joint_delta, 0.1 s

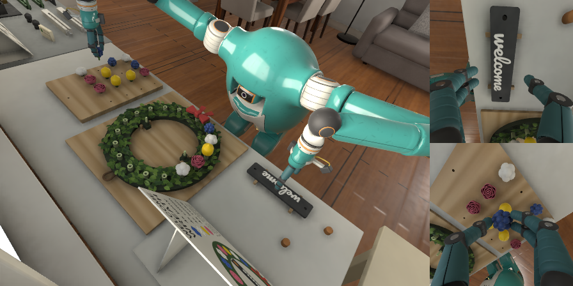R joints 115 105 -68 87 -76 102 -39, 488 -498 913, 1 1 -100, -63 -78 -1, 29, tips 0 -23 145, 12 23 146, -12 23 147. L joints 139 114 -93 141 -72 89 55, 339 319 844, -1 0 -100, 100 2 -1, 80, tips 0 49 146, 12 -48 147, -12 -48 147. Torso joints 295. Base. Camera 855 368 1413, -57 -37 -74, -68 71 16

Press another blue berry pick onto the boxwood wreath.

R568461464539511512586485t500508498i500493498m500492498 L500501500500500499499501t500500500i500500500m500500500 B500500500
